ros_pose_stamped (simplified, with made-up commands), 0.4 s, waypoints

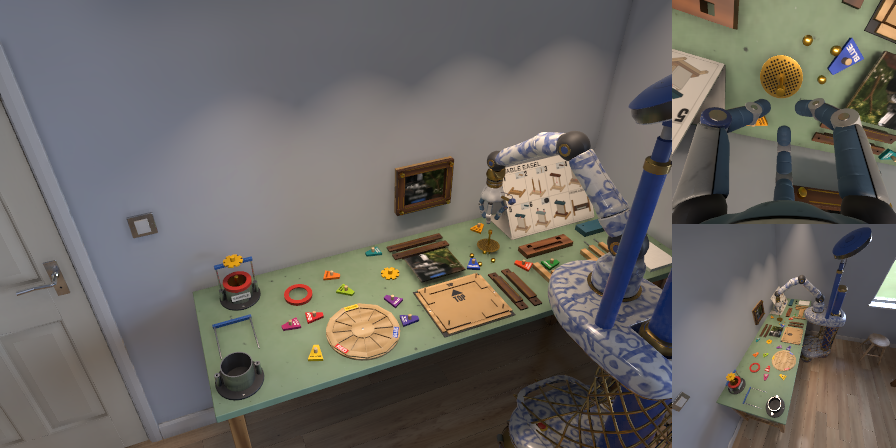R 570 123 154, -1 0 -100, 25 97 0, 32, tips 0 -26 146, 20 12 147, -20 12 147. Base. Camera -845 1230 1337, 78 -26 -57, -35 -94 -5
pose: {position: {x: 0.5704, y: 0.1230, z: 0.1536}, orientation: {x: -0.126, y: -0.992, z: 0.002, w: 0.006}}
gripper: {position: 0.0324}
thumb: {thumb_x: 0.0000, thumb_y: -0.0261, thumb_z: 0.1464}
index: {index_x: 0.0203, index_y: 0.0116, index_z: 0.1466}
middle: {middle_x: -0.0200, middle_y: 0.0117, middle_z: 0.1466}
base: {forward: 0.0000, left: 0.0000, turn_left: 0.000}

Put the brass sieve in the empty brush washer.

pose: {position: {x: 0.5734, y: 0.1226, z: 0.1330}, orientation: {x: -0.127, y: -0.992, z: -0.001, w: 0.003}}
gripper: {position: 0.0271}
thumb: {thumb_x: 0.0000, thumb_y: -0.0225, thumb_z: 0.1466}
index: {index_x: 0.0184, index_y: 0.0111, index_z: 0.1463}
middle: {middle_x: -0.0181, middle_y: 0.0112, middle_z: 0.1463}
